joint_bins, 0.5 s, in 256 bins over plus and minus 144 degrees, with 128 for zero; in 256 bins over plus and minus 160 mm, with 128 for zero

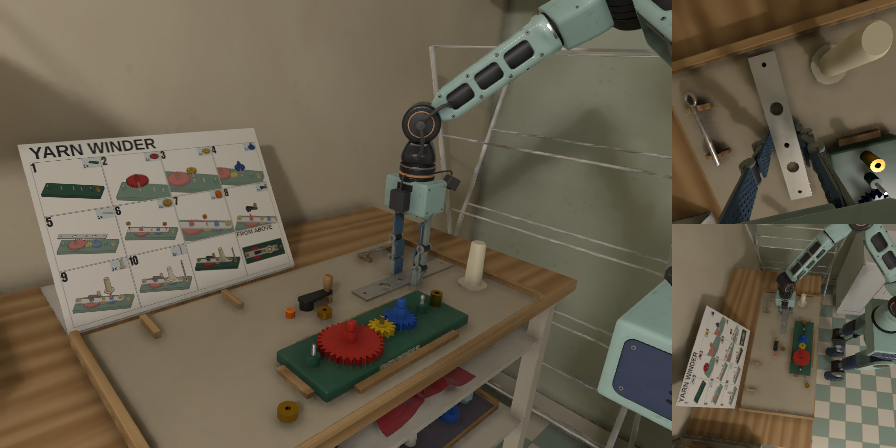R joints 45 58 51 104 120 -50 126, 516 -68 34, 0 -1 -100, -100 0 0, 39. Torso joints 422. Base. Camera -2 589 416, 70 -63 -34, -66 -75 4

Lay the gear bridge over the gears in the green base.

130 125 132 129 130 125 127 55 129 128 128 128
